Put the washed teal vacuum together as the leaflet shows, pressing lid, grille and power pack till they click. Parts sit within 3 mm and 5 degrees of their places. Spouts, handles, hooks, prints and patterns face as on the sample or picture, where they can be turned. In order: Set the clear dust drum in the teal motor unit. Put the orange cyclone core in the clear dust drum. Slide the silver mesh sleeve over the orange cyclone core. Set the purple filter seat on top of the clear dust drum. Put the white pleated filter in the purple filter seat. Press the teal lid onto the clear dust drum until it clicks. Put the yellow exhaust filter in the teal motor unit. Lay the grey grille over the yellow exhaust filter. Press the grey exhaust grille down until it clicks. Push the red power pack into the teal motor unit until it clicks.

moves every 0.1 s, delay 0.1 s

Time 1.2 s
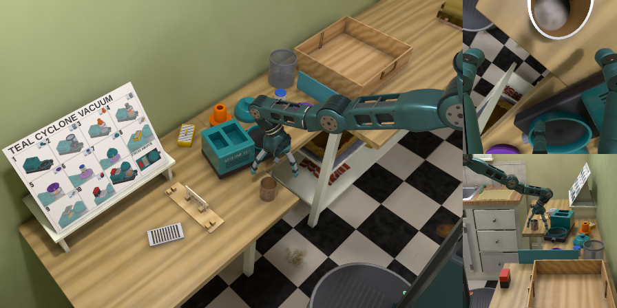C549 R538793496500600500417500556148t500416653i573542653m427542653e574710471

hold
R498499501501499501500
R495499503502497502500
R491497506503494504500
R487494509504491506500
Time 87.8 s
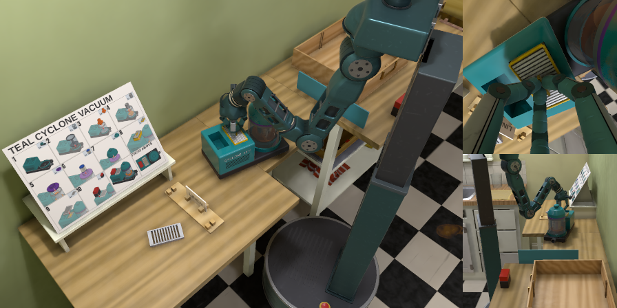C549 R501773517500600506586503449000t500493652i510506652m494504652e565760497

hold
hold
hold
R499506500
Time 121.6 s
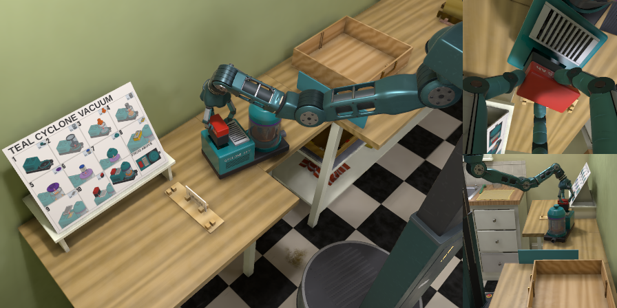C549 R487756512500600500548500413045t500470652i526515652m471516652e558715482

R501501502497500499500t501528486i464477475m538481476
R500503502497500499500i464477474m539481475
R500505501i464477474m539481475
R501506500i464477475m539481476
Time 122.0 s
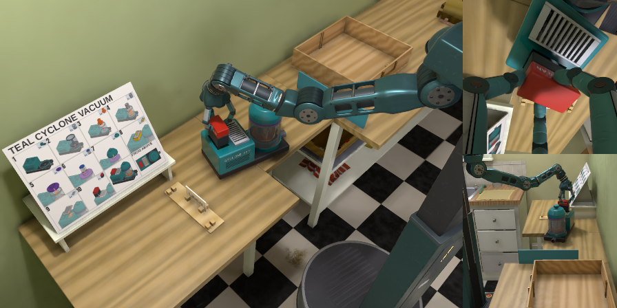C549 R487758513501600497549497413044t500471651i526515652m472516652e558713484

R502505499i464477474m539481476
R501503499i464477474m539481476
R501501500i464477474m539481476
R501503500i464477474m539481476
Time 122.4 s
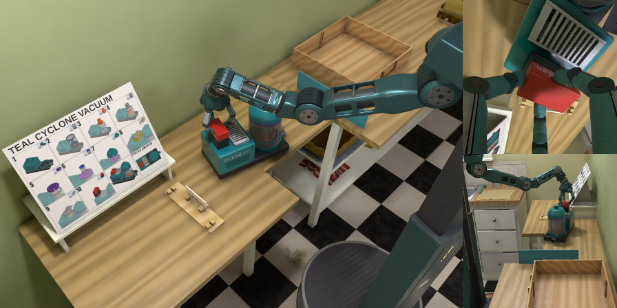C549 R487761513501600497549497413044t500471651i526515652m472516652e558714483

R501505500t501527487i463477474m539481476
R501507500t501527487i463477474m539481476
R501509499t501527487i463477474m539481476
R501510499t501527487i463477474m539481476
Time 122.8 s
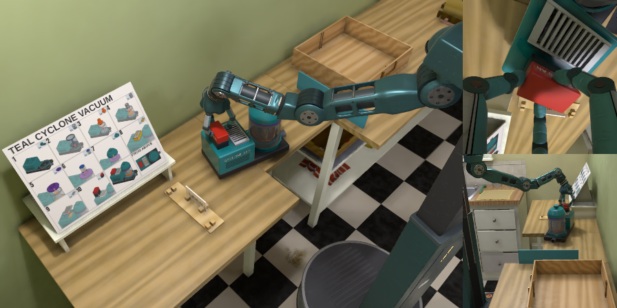C549 R487765513501600497548497413044t500471651i526515652m472516652e559715483

R501509500t501527487i463477474m539481476
R502506500t501527487i463477474m539481476
R502503500t501527487i463477474m539481476
R501502500t501527487i463477474m539481476
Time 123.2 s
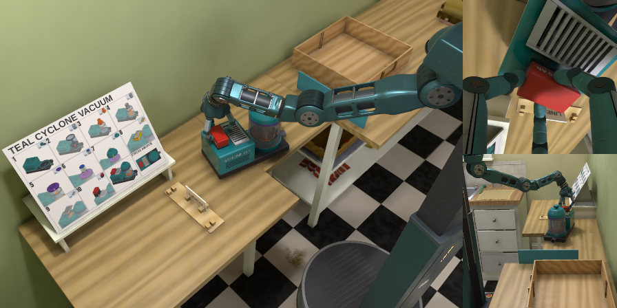C549 R487770513501600497549497413044t500471651i526515652m472516652e559716483

R501502500t501527487i463477474m539481476
R501505499t501527487i463477474m539481476
R501509499t501527487i463477474m539481476
R501512499t501527487i463477474m539482476
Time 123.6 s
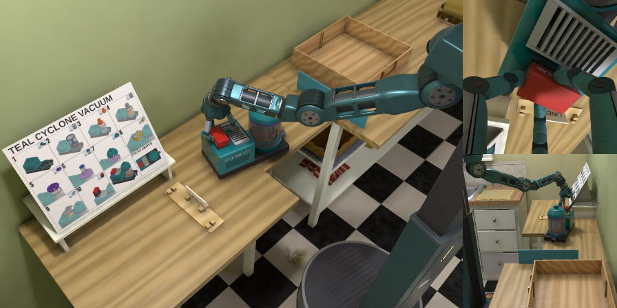C549 R487771513500600498549498413044t500471651i526515651m472516652e559715483

R501516499499500499500t501527487i463477474m538482476
R501517499t501527487i463477474m538482476
Rt500529485i464479477m537479477
hold
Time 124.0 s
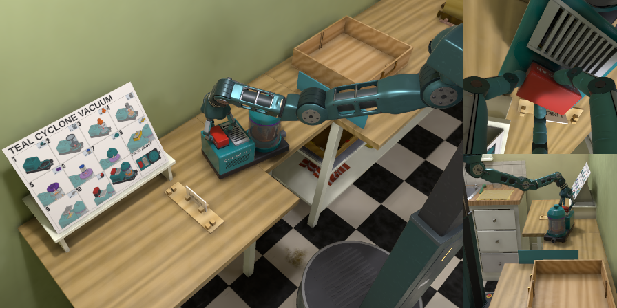C549 R486771513500600498549498413044t500471651i525515651m472516651e558714484

hold
R502518498
R502521498
R502523498
R502524498
R502525499
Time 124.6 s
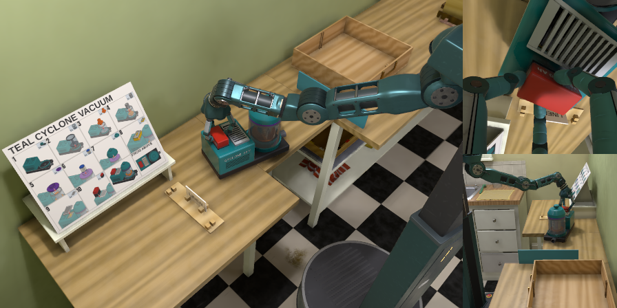C549 R486771513499600498549499413043t500472650i526515651m472516651e558714484

hold
hold
R502519498t500514495i480489492m520488492
R502512498t500499500i499500500m501500500
R502505498t500499500i500500501m500500501
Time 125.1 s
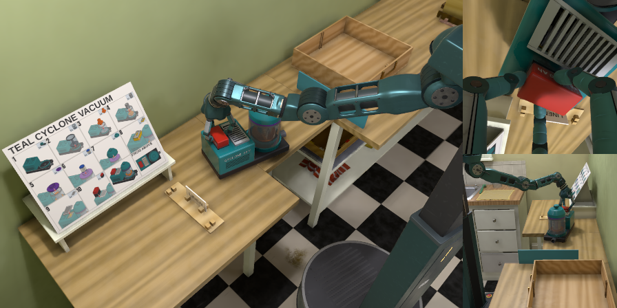C549 R486772513499600498549499413043t500472650i526515651m472516651e558714484

R502499498t500499500i501500500m499500500
R502498498t500498500i501500500m499500500
Rt500498500i501501499m499501499
Rt500492501i506503500m494503500
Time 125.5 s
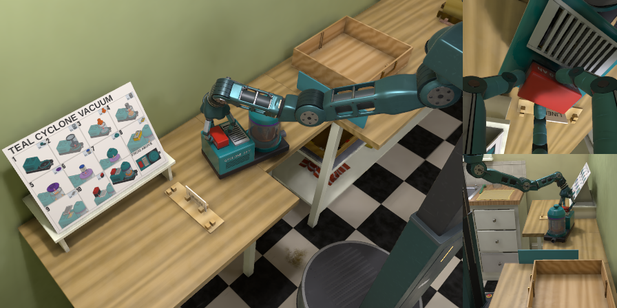C549 R486771513501600497549497413049t500469651i528516652m470518652e559716484

R501499499t500490502i507504501m493504501
Rt500491501m495503501
Rt500496501m499500501
Rt500499500
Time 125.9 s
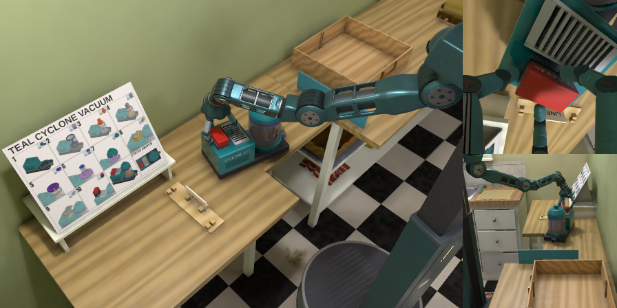C549 R487771512501600497549497413065t500459652i534520652m464521652e559716483

Rt500501500
hold
hold
hold
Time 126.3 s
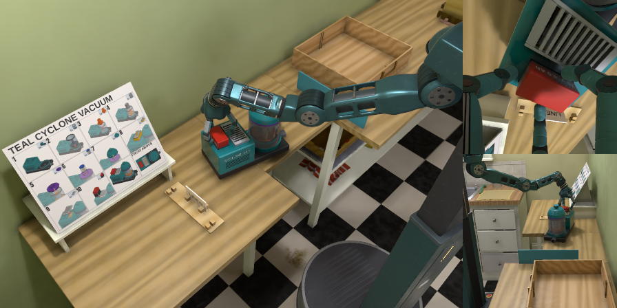C549 R487771513501600497549497413065t500459652i535520652m464521653e559716483

hold
R499501501
hold
hold
hold
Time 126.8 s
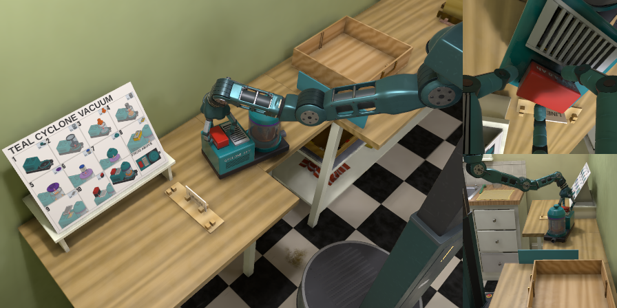C549 R487771513501600497549497413065t500459652i535520652m464521653e559715484

R500495500
R500490500
R500481500
R501474500
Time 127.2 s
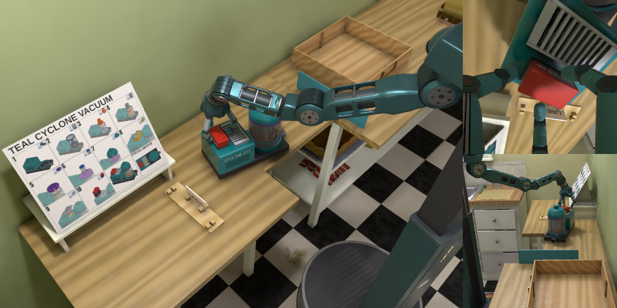C549 R487768513501600497549497413065t500459652i535520652m464521653e559715484

R500467500
R500462500
R500462500
R500466500
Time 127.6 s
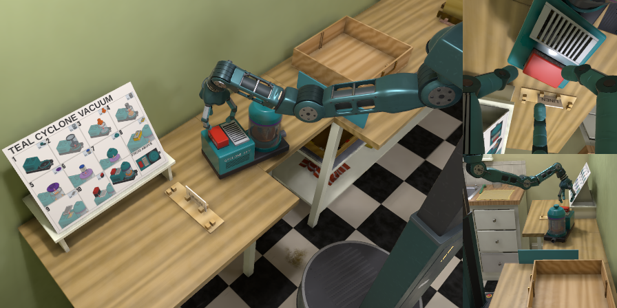C549 R487753513501600497549497413065t500459652i535520652m464521653e557712484

R500476500
R500485500
R501493500
hold
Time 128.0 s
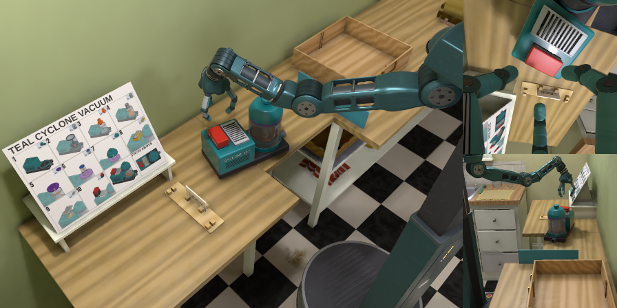C549 R487744513501600497549497413065t500459652i535520652m464521653e555707484

hold
hold
hold
hold
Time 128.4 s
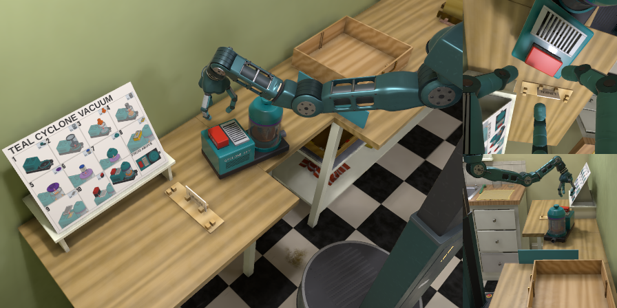C549 R487744513501600497549497413065t500459652i535520652m464521653e555707484

hold
hold
hold
hold
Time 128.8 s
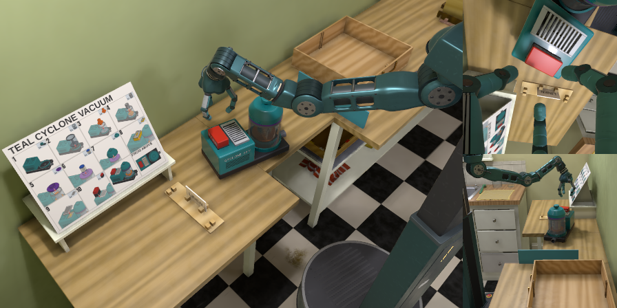C549 R487744513501600497549497413065t500459652i535520652m464521653e555707484

hold
hold
hold
hold
R500500500
done
